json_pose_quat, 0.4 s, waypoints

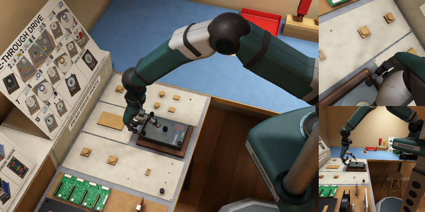R 372 420 85, -24 -55 -80, 31 73 -60, 49, tips 15 3 125, 15 90 126, 6 44 74. Base. Camera -340 606 1145, 59 -19 -79, -31 -95 0
{"arm": {"position": [0.372, 0.420, 0.085], "rotation": [0.063, -0.189, -0.929, 0.311], "gripper": 0.049, "thumb": [0.015, 0.003, 0.125], "index": [0.015, 0.090, 0.126], "middle": [0.006, 0.044, 0.074]}, "base": [0.000, 0.000, 0.000]}

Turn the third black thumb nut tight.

{"arm": {"position": [0.383, 0.421, 0.085], "rotation": [-0.085, 0.253, -0.914, 0.306], "index": [0.015, 0.090, 0.125]}}
